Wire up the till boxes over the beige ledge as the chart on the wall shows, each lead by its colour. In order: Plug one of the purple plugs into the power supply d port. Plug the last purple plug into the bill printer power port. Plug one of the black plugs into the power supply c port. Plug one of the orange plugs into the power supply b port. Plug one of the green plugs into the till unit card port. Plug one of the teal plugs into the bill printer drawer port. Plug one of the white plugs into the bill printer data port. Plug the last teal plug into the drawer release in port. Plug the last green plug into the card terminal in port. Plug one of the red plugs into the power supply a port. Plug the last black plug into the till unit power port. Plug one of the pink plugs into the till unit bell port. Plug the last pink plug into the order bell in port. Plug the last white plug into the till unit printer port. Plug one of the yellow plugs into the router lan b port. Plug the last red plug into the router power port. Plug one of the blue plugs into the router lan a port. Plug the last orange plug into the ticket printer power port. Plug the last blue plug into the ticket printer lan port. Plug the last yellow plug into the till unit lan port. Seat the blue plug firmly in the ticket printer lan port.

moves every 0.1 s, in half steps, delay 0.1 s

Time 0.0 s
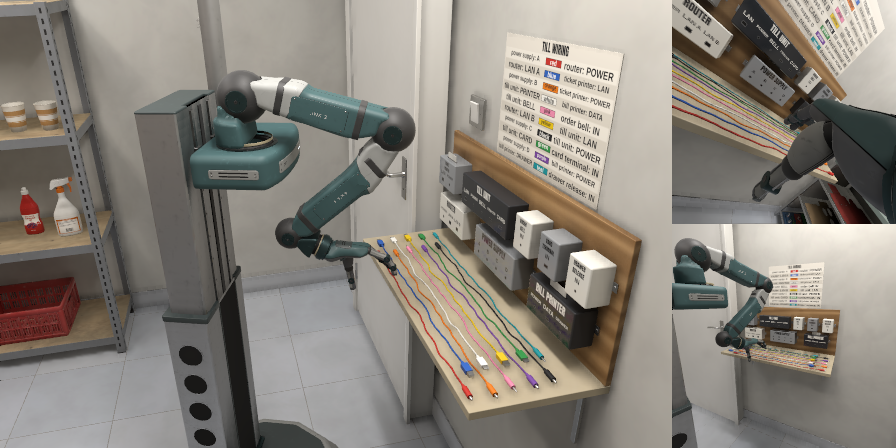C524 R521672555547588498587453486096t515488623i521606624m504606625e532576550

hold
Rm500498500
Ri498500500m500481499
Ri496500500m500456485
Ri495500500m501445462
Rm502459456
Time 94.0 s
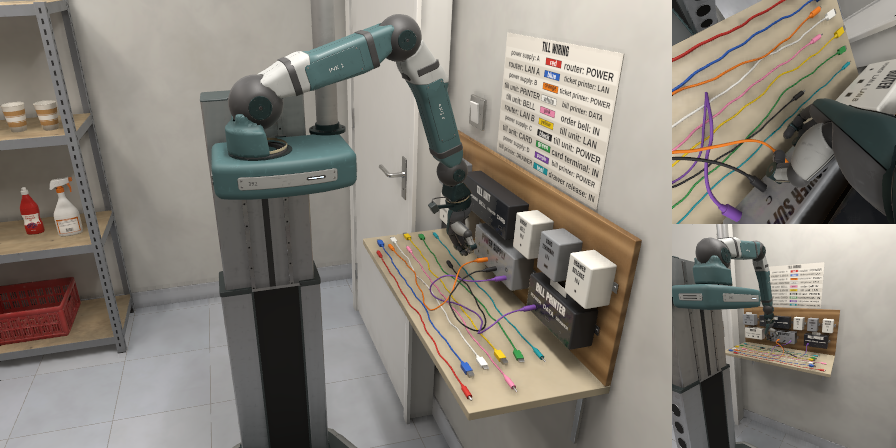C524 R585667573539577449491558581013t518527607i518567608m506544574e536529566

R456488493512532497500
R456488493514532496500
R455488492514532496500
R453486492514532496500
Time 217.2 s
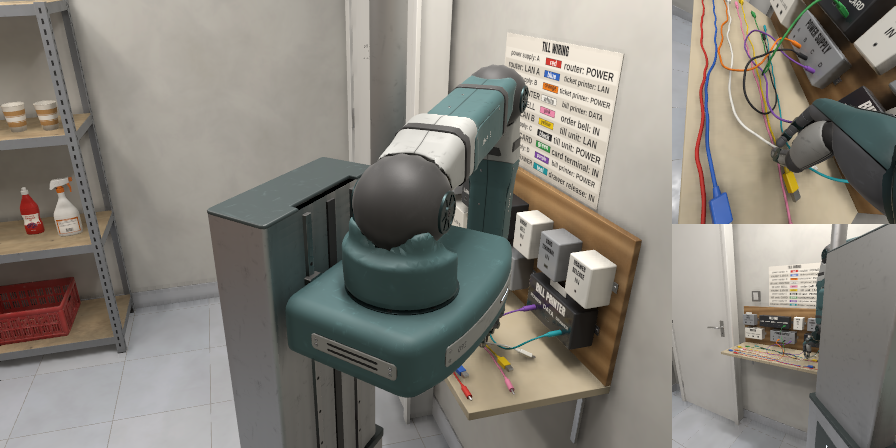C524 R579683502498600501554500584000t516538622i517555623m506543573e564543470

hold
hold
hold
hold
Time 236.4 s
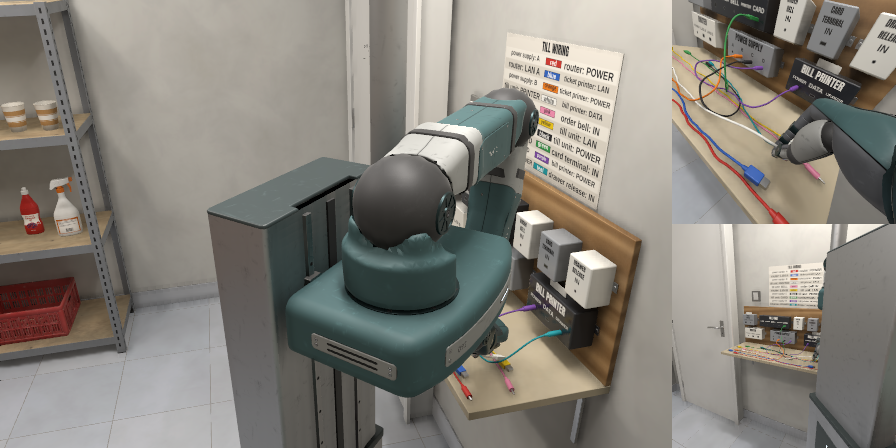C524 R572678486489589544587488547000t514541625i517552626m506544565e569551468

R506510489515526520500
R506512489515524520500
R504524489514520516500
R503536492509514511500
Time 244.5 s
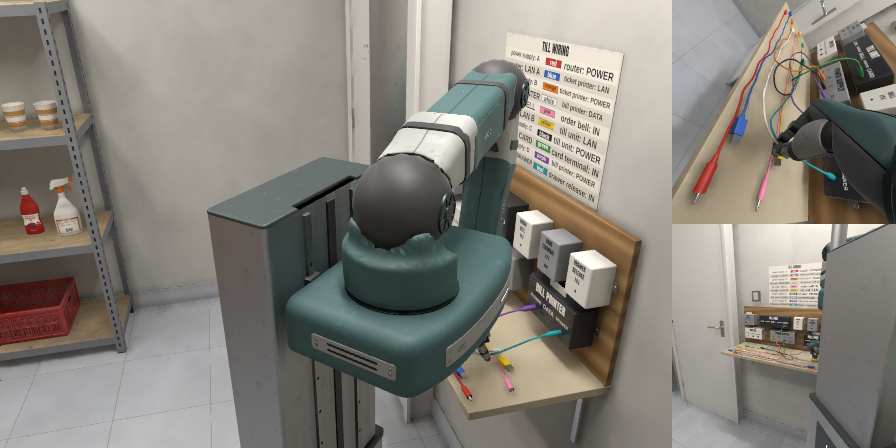C524 R575677485533594496513500599000t514543625i518552626m507544566e564540469

R497452503505520515500t502509497
R496460506507526521500t502510497
R497466508508528523500t502511497i501490497
R499468507508530523500
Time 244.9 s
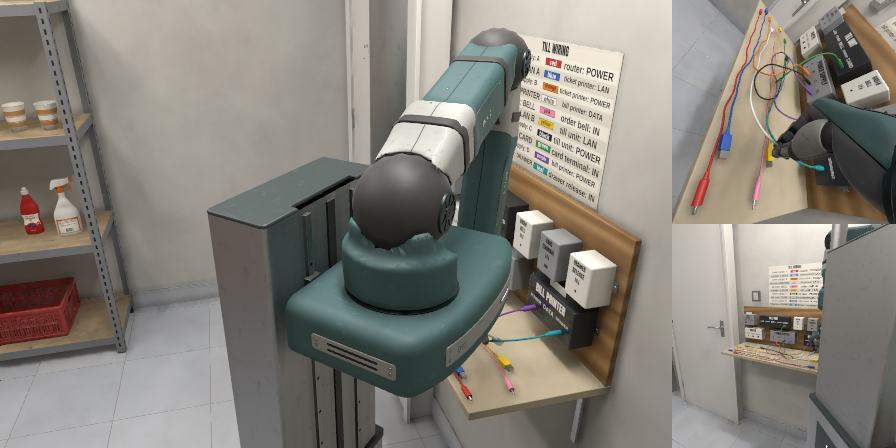C524 R574667486520598496529498596000t514542626i518551625m507545565e563529466

R498470505508530523500
R495476504507528521500
R493486503509528520500
R493492503513530518500
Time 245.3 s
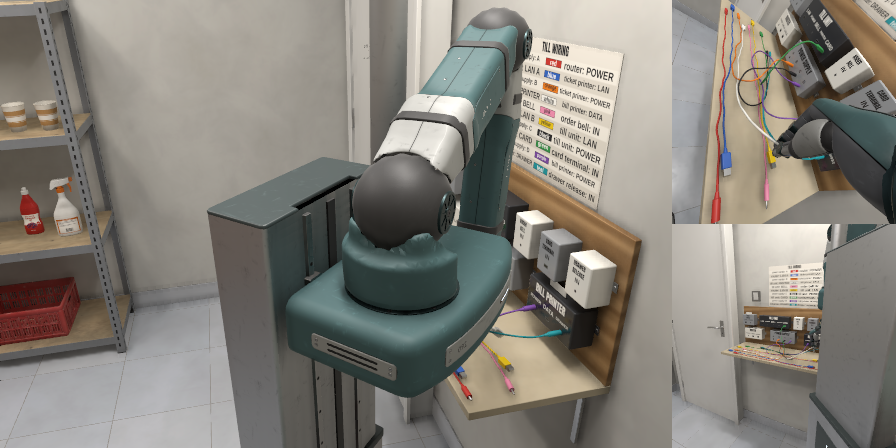C524 R572662487503600499549499587000t513543625i517552626m507545565e562521464

R493498503513530518500
R492500501513528518500
R496500500508518512500
R497500499503506503500
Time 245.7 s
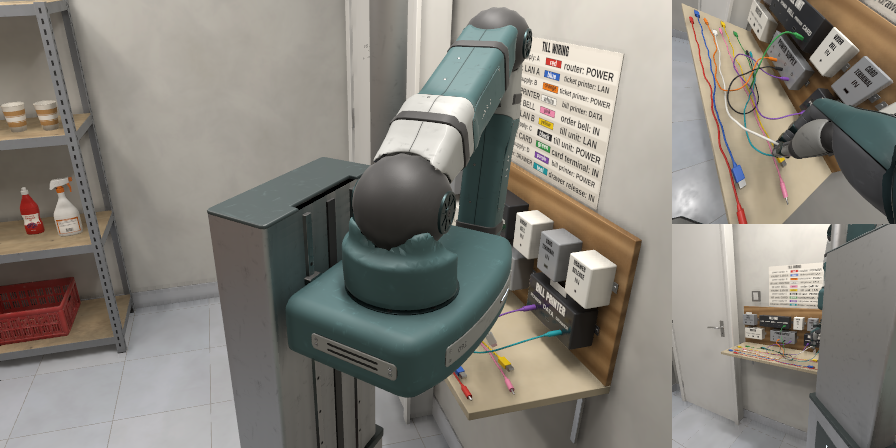C524 R570661488490599509566500575000t513543625i517552626m507545565e562521464

R500500500
hold
hold
hold
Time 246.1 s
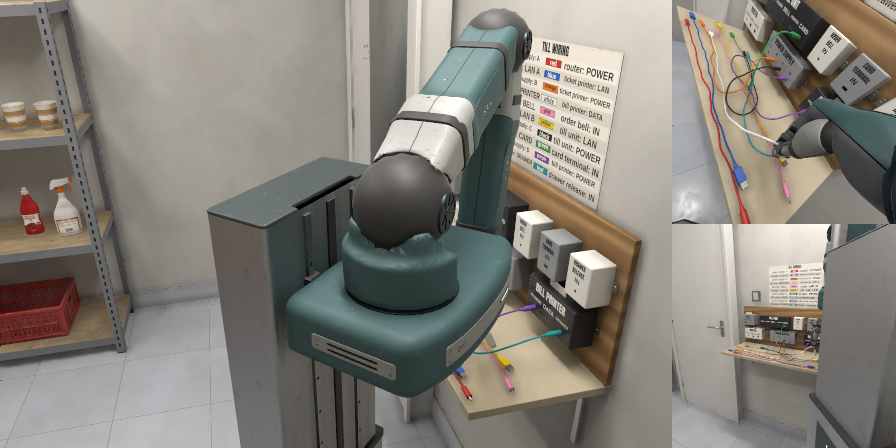C524 R570661488490599510567500574000t513543625i517552626m507545565e562522464

hold
R506500508494488492500
R510500517491476484500
R513498520489470481500
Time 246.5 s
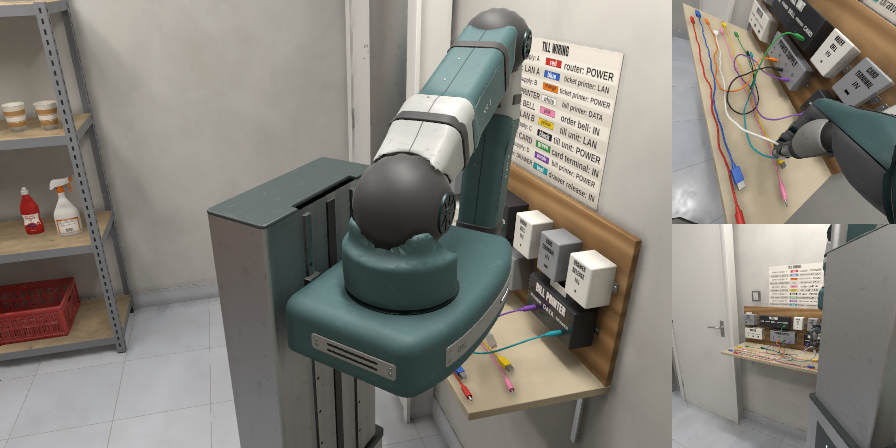C524 R571661489493600507562499578000t513543625i517552626m507545565e562521464

R513498518489470481500
R513498518490472483500
R513500518490472483500
R513502518489470481500
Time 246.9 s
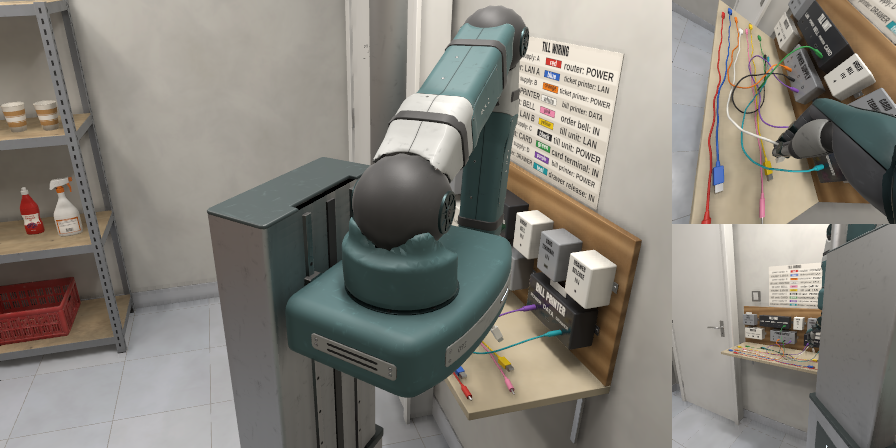C524 R574661493506600499544498590000t513543625i517552626m507545565e561521464

R514504516491470480500
R516508512493472479500
R520512511496474476500
R524514509496474476500
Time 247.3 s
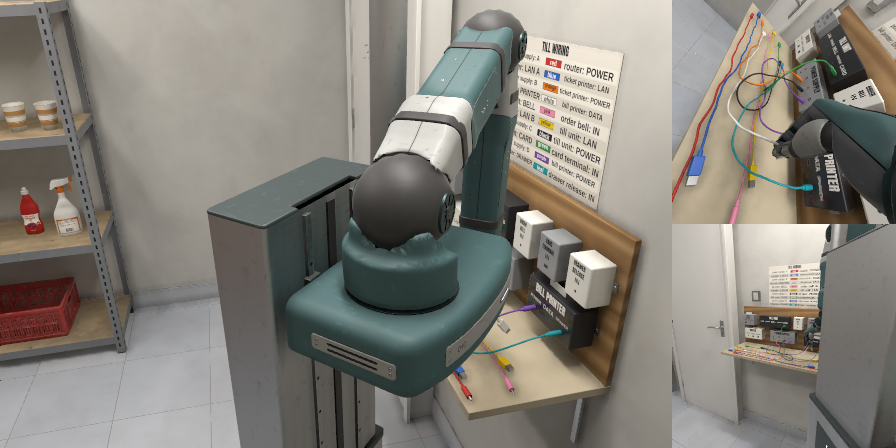C524 R578662497523597495523499597000t513543625i517552626m507545565e560522465

R524516509496476476500
R523516507498476475500
R522514505498478475500
R515508504497486484500
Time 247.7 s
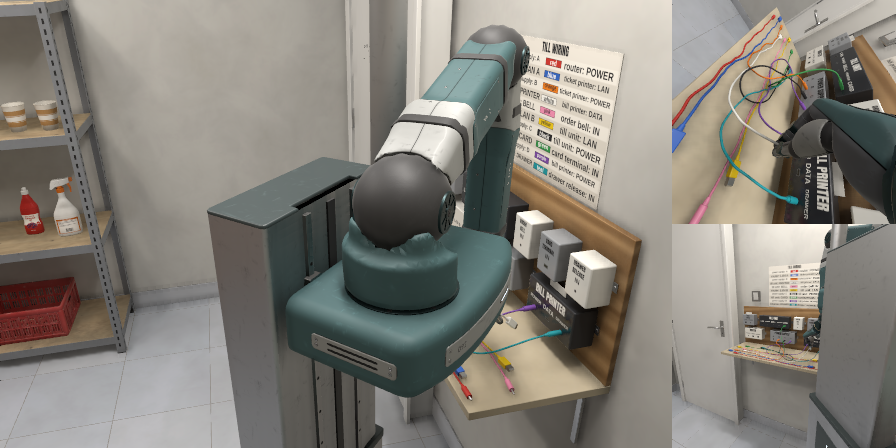C524 R584666499541591499505499600000t513543625i517552626m507545565e562527466

hold
R500500500
hold
hold
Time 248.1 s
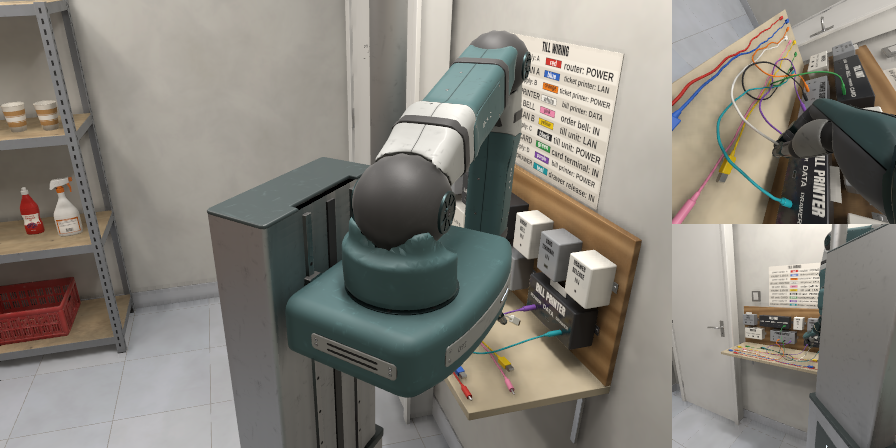C524 R586666499546589500500500600000t513543625i517552626m507545565e563530467

R496514502501506506500
R495530504501510513500
R493540505502514514500
R494540507502514514500
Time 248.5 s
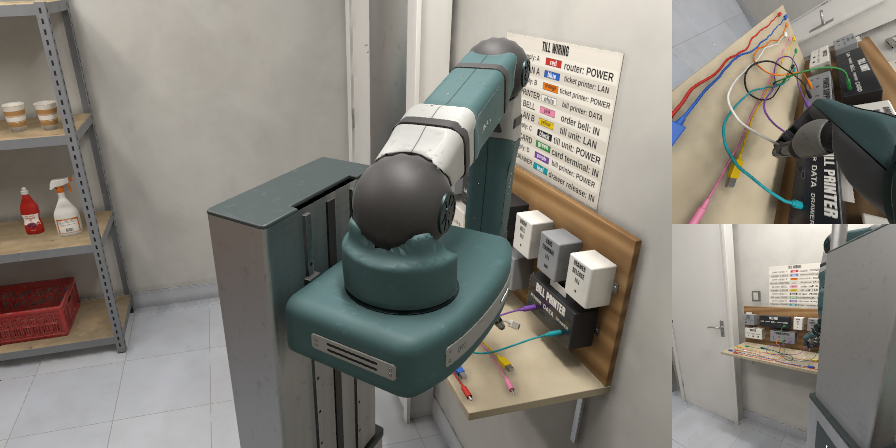C524 R585671500540592498506500600000t513543625i517552626m507545565e563532467

R493540505502514514500
R493540505502514514500
R492540506501512513500
R490538507500510511500
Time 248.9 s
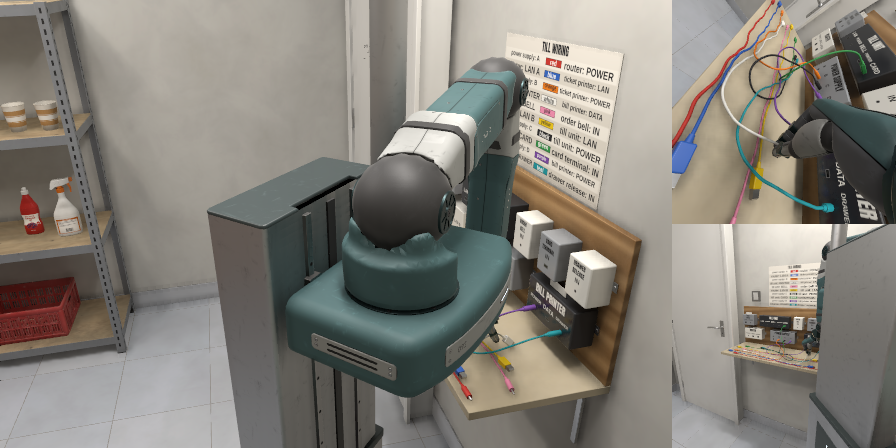C524 R583680501530595496516499599000t513543625i517552626m507545565e564540469

R492534506501508508500
R493526503501506506500
R495514502
hold
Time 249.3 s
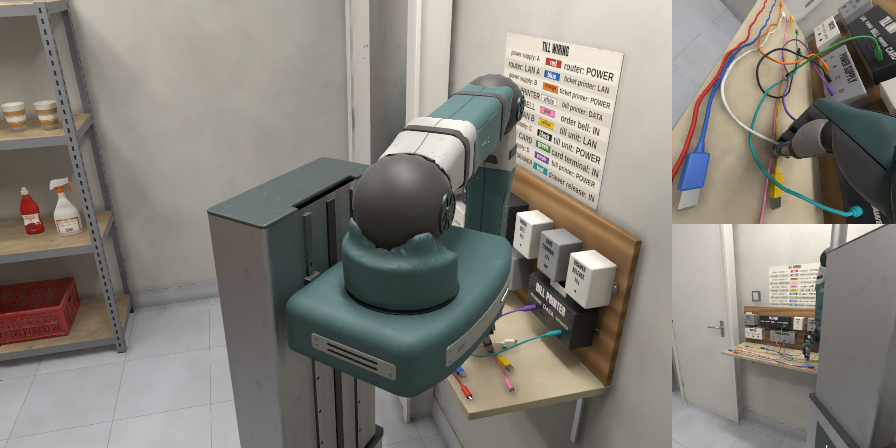C524 R582686502524597495521500598000t513543625i517552626m507545565e564546471

hold
hold
hold
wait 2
Rt502504498i500495498m500499503
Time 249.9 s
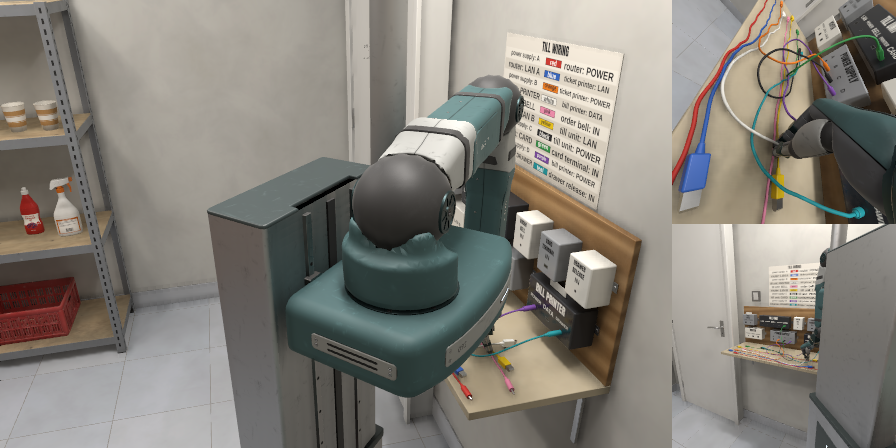C524 R581687502524597495521500598000t513543625i517552626m507545565e564546471

Rt502493500i499506500m500500506
Rt502488499i497517501m500500506
Rt502485499i498516500m500500506
Ri499510499m500500502
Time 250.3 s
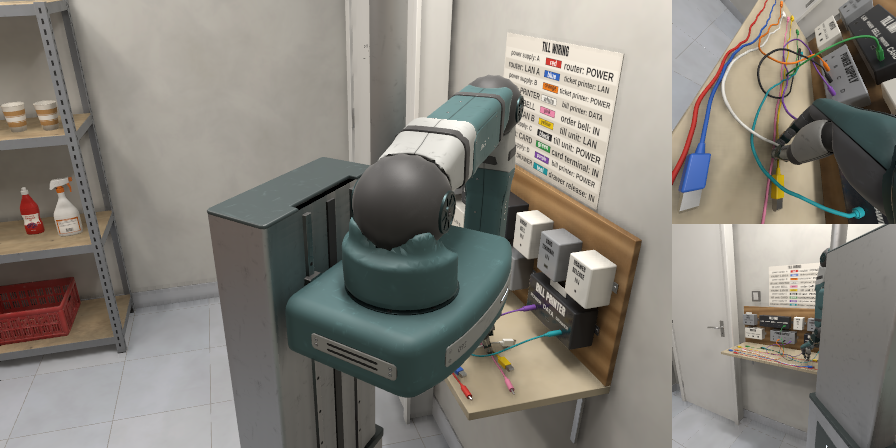C524 R581687502524597495521500598000t515538625i516557626m507544570e564546471

Rt500494500i500502499m500500502
Rt500498500m500500502
hold
hold
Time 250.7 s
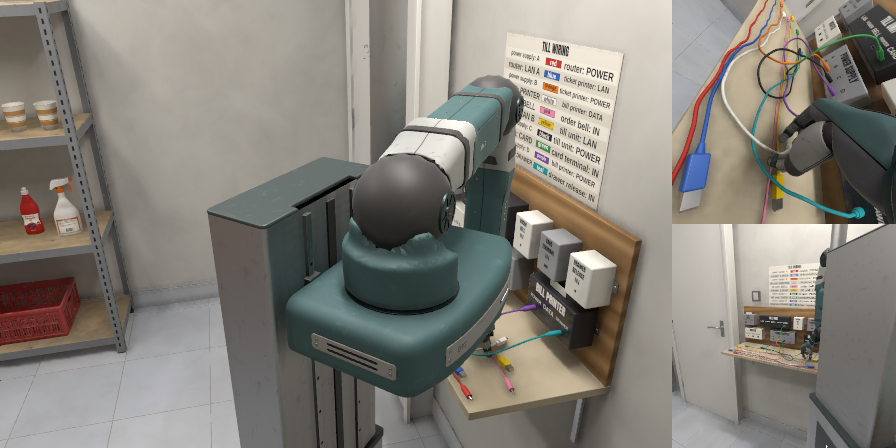C524 R581687502524597495521500598013t515527624i515566625m507544574e564546471

R499498498
R497482499
R493466499502498499500
R478464495502490495500
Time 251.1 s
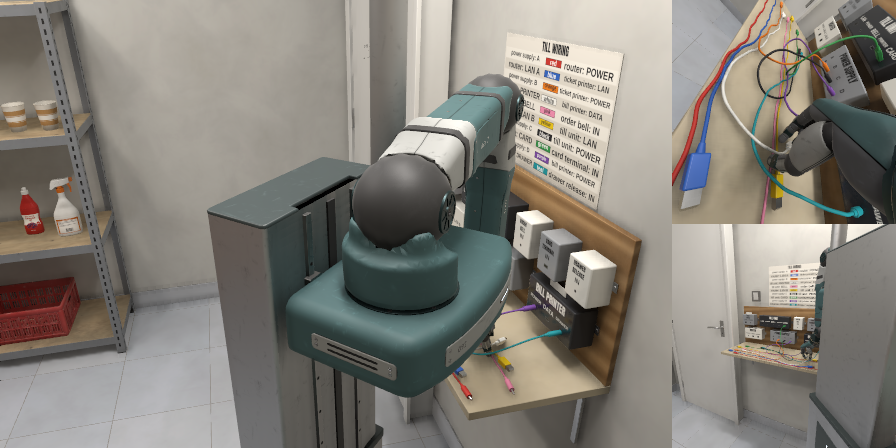C524 R581685502524597495521500598013t515527624i515566625m507544574e563545471

R466472493500482489500
R472484495501476482500
R483496497502476479500
R490502498501476478500
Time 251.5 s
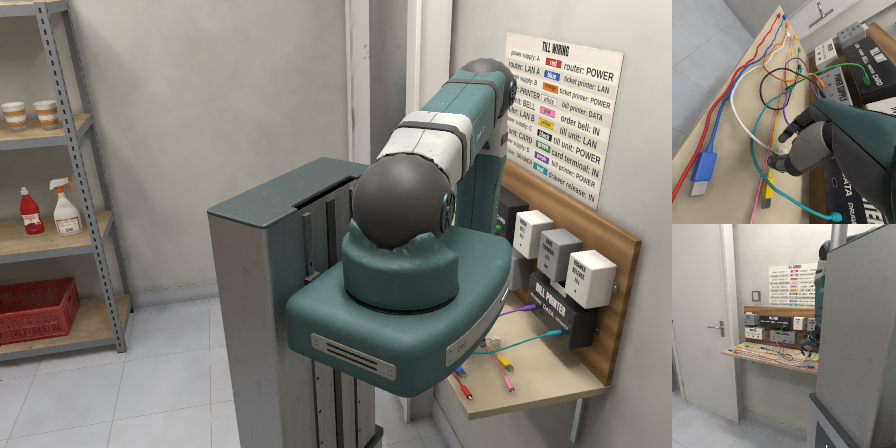C524 R576679501532595499509498600013t515527624i515566625m507544574e560540472

R492502497501476478500
R495502498502476475500
R496502500502478475500
R500502500502478475500
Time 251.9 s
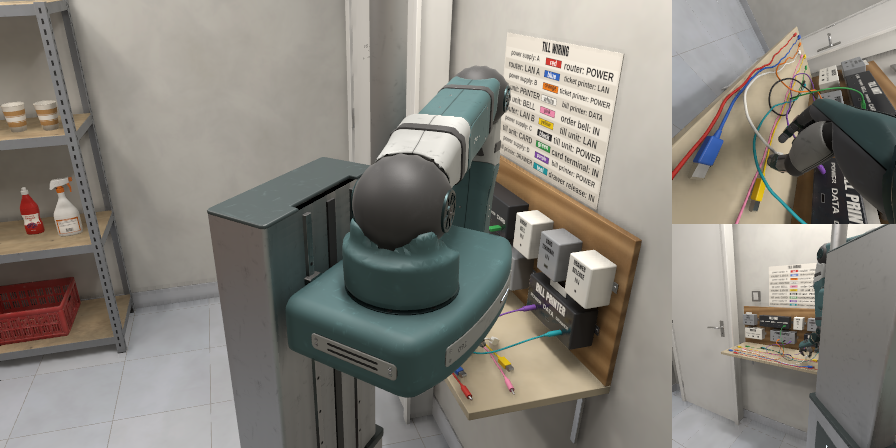C524 R575679501547588507491497600013t515527624i515566625m507544574e559544473

R507500501502480475500
R521502504500486476500
R531502506500492480500
R524500505501496488500
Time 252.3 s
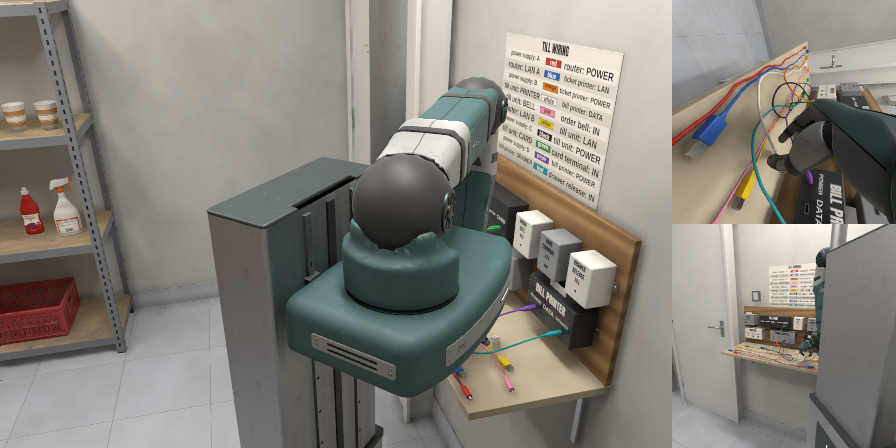C524 R578679502561577515477499597013t515527624i515566625m507544574e559548474

hold
R502500499500500500500
hold
R500500500
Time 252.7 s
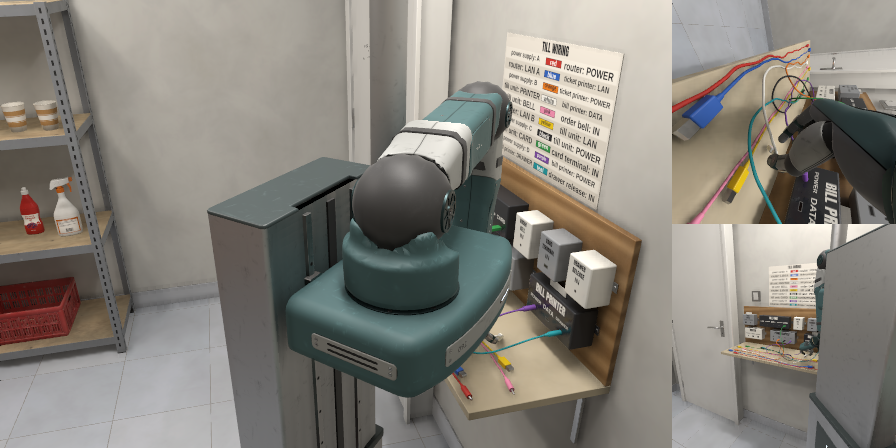C524 R581679502565574517475500597013t515527624i515566625m507544574e560549473

hold
R501500497t500494500i500506500
R505500491500502500500
R508498488500504500500
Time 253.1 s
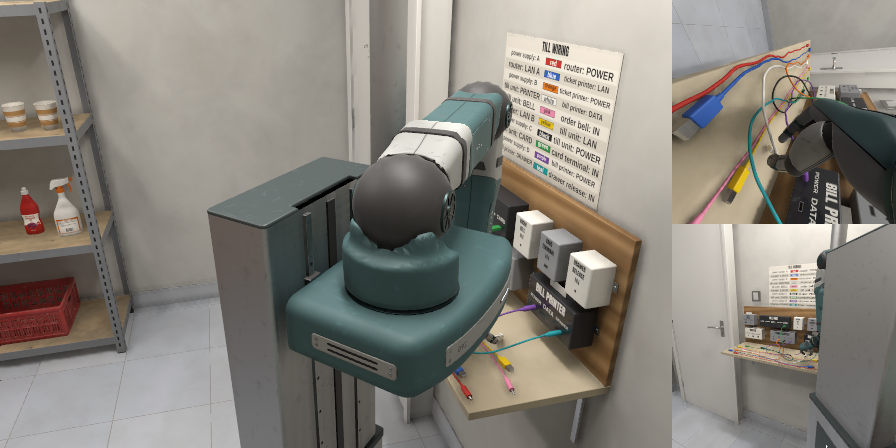C524 R581679502565574516475500597015t515526624i515568625m507544575e560549473

R510496489
R508496492500502500500
R504498494
R504496498
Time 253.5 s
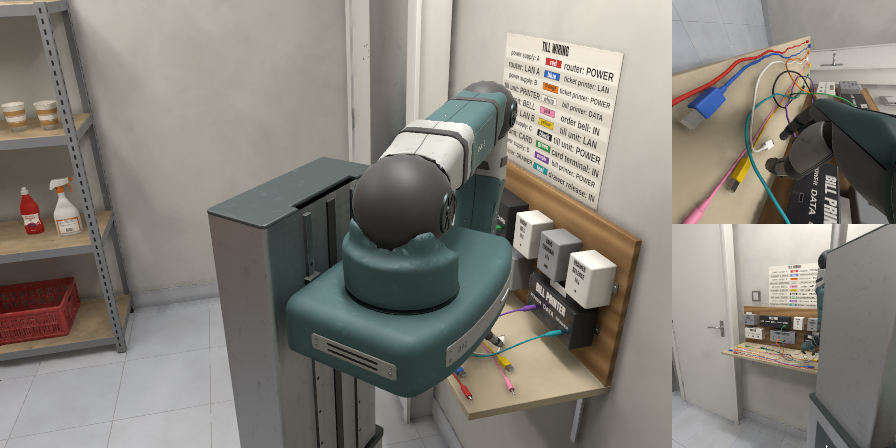C524 R583678500565574515477500597022t515521624i515572625m507544575e562549472

R507492506
R509486509
R509484509500502500500
R506488508
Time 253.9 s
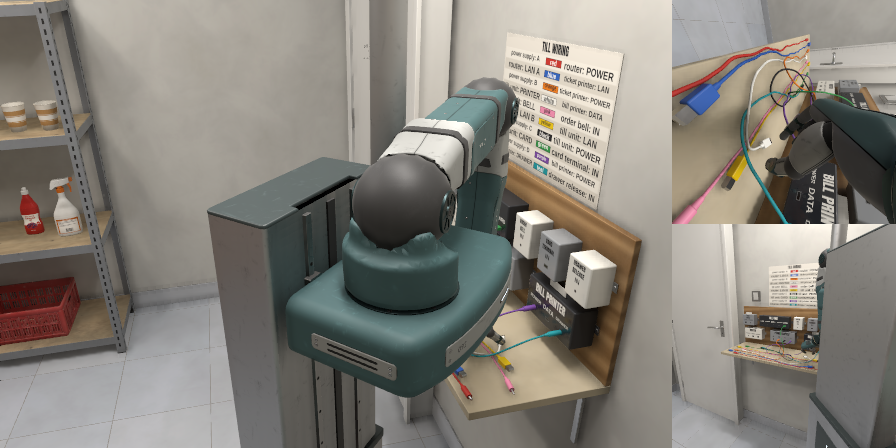C524 R584676501565574515478500598022t515521624i515572625m507544575e562546472

R503494503500500500500
hold
hold
hold
R503508503490492493500t500503500i500498500m500500499
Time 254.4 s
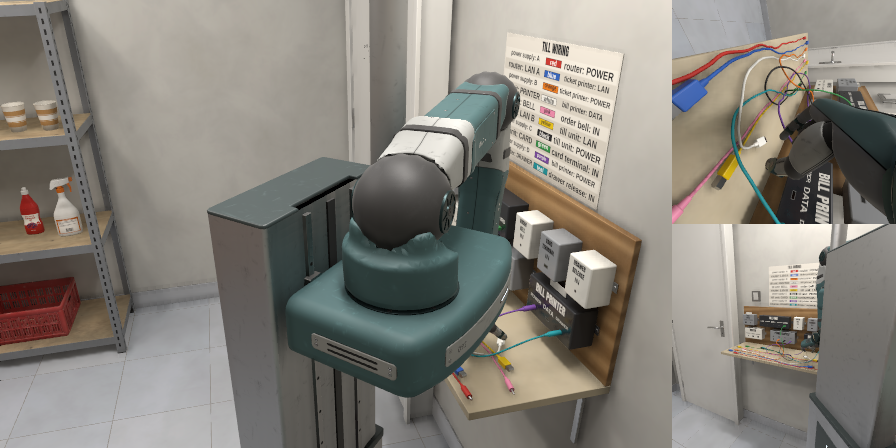C524 R585675502565574515478500598022t515521624i515572625m507544575e562545471

R509518505481484487500t501507499i501494499m500500497
R513522505478482486500t500503500i500498500m500499500
R514522507478482486500t500498500i500501500
R513520514482484488500i499503501
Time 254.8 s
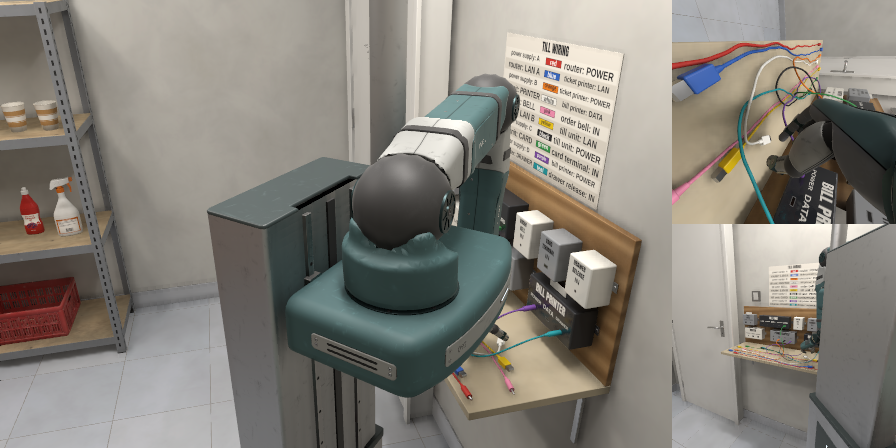C524 R587678503570571513470512595015t515526624i516568625m507544573e562546472

R510520522488488492500
R506524524494494496500
R504526520497498499500
R500524511
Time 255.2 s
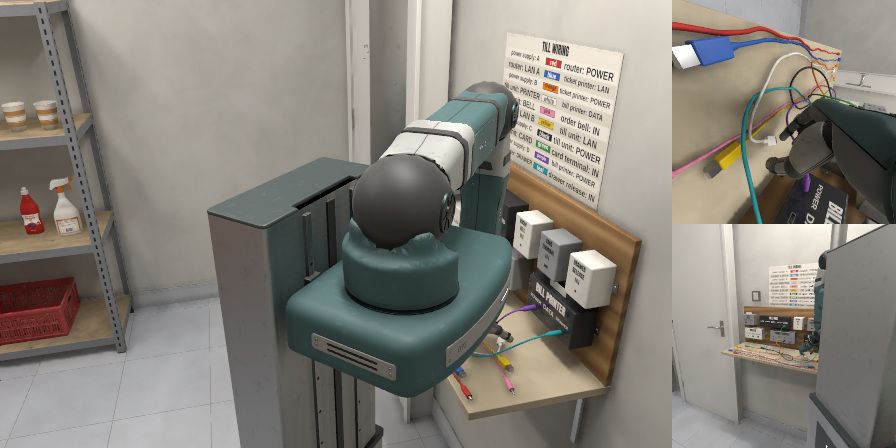C524 R589684507573567513462524589020t515522624i515571626m507543574e562551472

R500520504500500500500
hold
hold
hold
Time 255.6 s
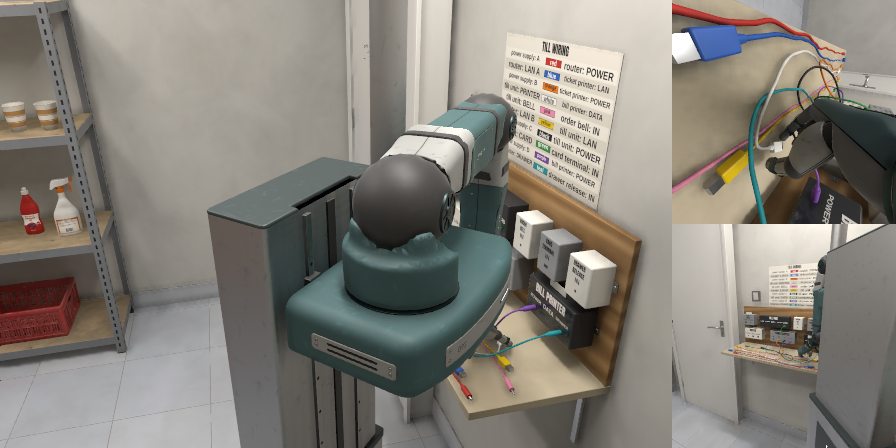C524 R590687508573567513462524589020t515522624i515571626m507543574e562554472

hold
Rt500501500i500498499
Rt500505500i500494499
Ri500495500
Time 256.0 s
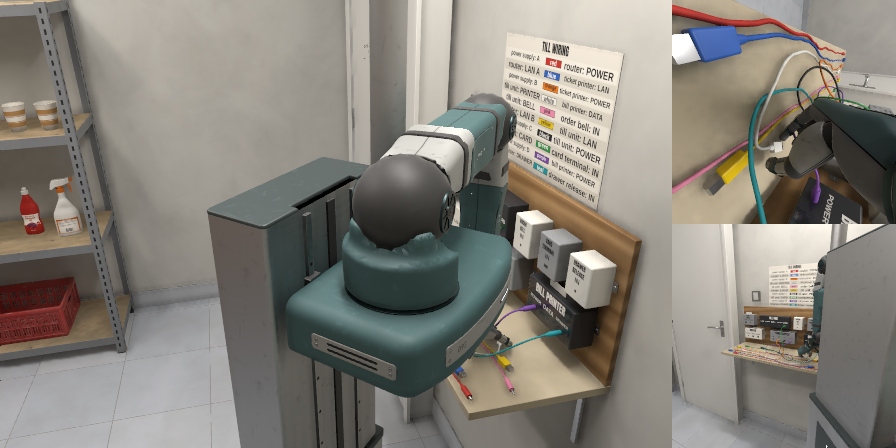C524 R590687508573567513462524589020t515522624i515571625m507543574e562554472

Rt500504500
Rt500504500i500496500
hold
Rt500501500i500499500
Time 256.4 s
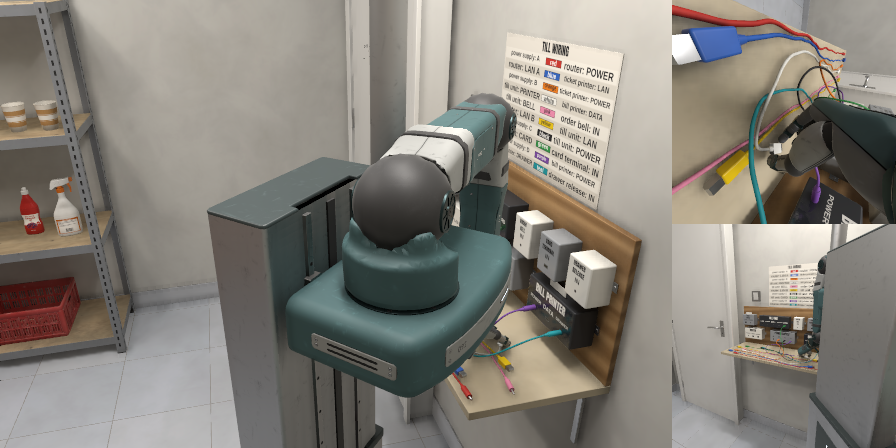C524 R589687508573567513462524589012t515527624i515566625m507543574e562554472

Rt500503499i501496499m500501499
Rm500500497
R500502500
Rm500500497
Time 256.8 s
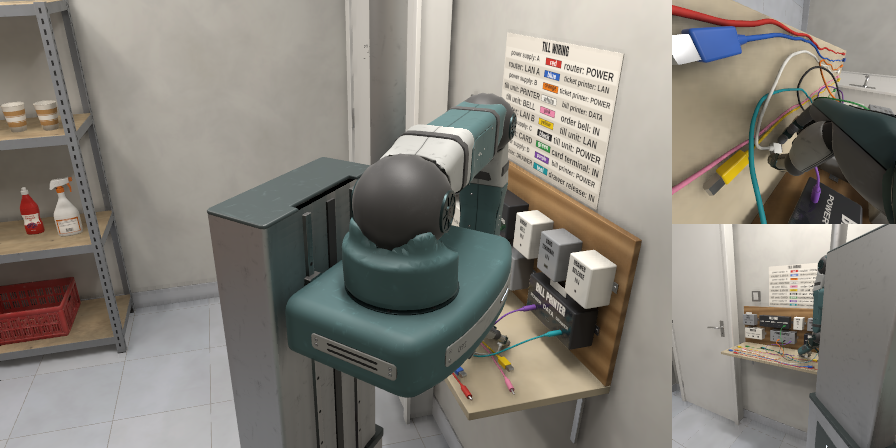C524 R589687508573567513462524589009t515529624i516563625m507543573e562554472

Rm500500497
R499502498
Rm500500498
R500502500
hold
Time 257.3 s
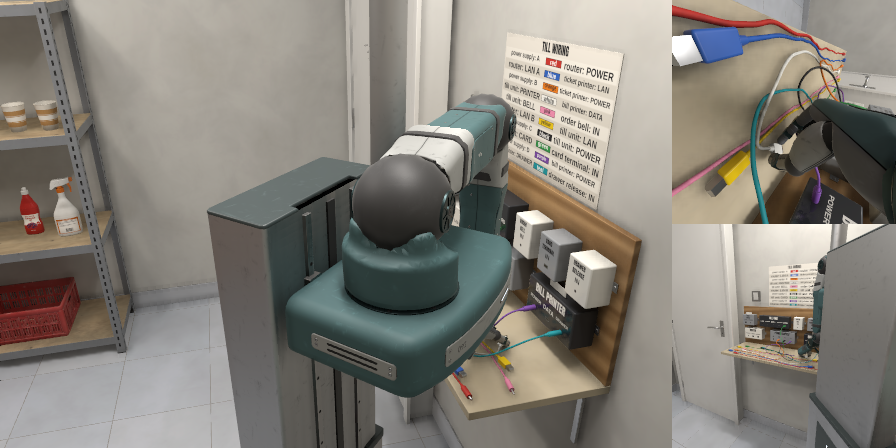C524 R589687508573567513462524589009t514529624i516562625m507543569e562554472

Ri500498500
R501500497502506505500
R503500497505516515500
R505500496507524521500
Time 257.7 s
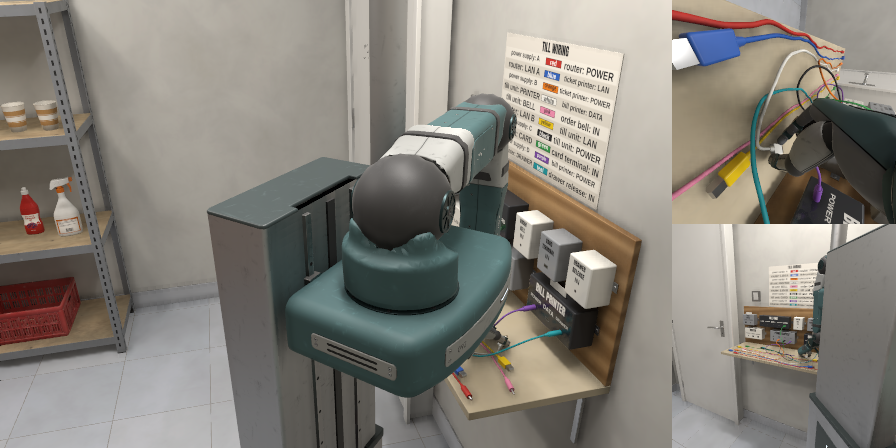C524 R589687508571569512464521591009t514529624i516562625m507543568e562554472

R505500496510526522500
R505498496510526522500
R507498495507526521500
R507500495507524521500
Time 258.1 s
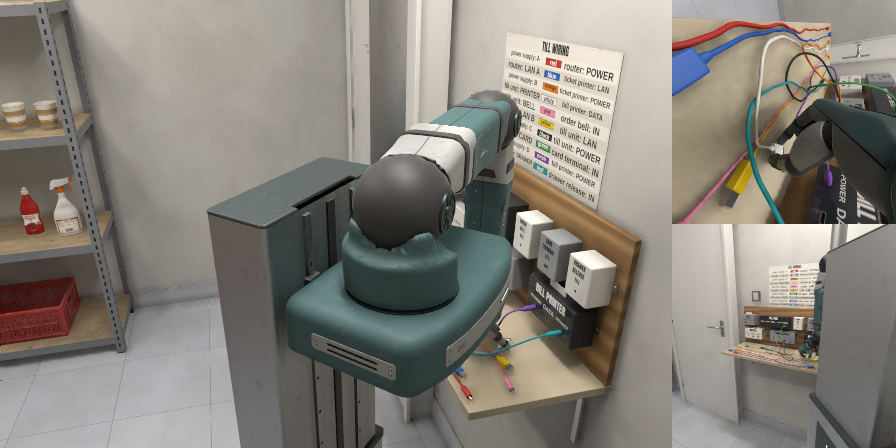C524 R590688507560580504480511597009t514529624i516562625m507543568e564552471

R506500493509526520500t501503500
R506500493509526520500
R505500496507526521500i500497499
R505498496507526521500
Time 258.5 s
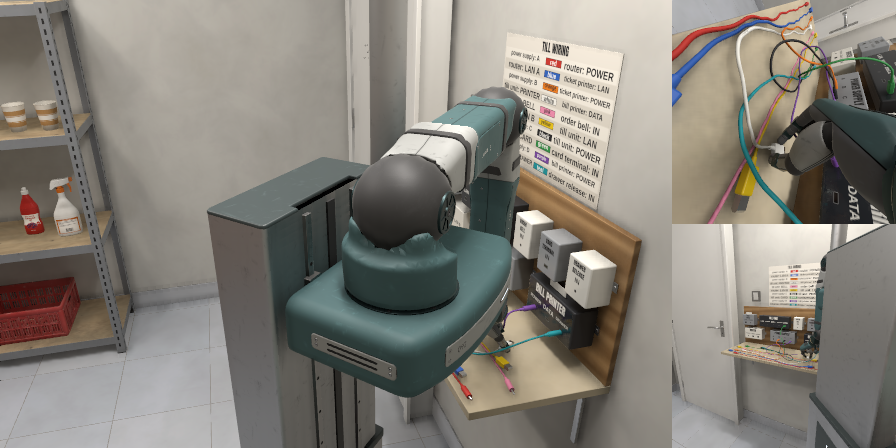C524 R591688505545589498500502600008t514529624i516562625m507543568e566551470

R507498495507526521500
R507498495507526521500
R505500496507526521500
R505500496506526519500
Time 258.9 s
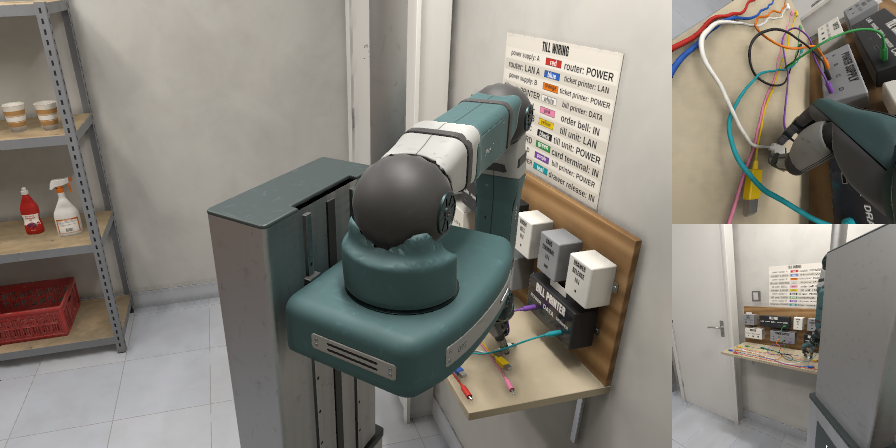C524 R591688504532595495517499599008t515529624i515562625m507543568e567549469

R507500495506526519500
R507500495506528519500
R506500493506528519500
R506500493506528519500
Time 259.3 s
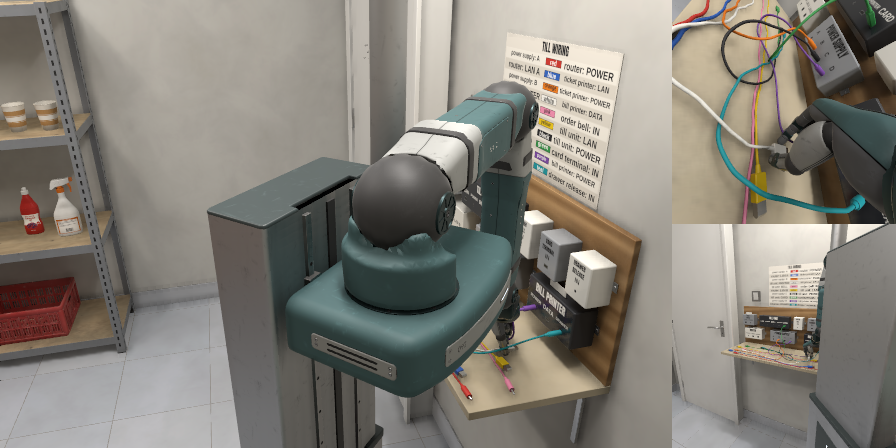C524 R592688504517598495537498593008t514530624i515561625m507543568e569548468

R504500494506528519500
R503500497506520513500
R502500499502510505500
hold
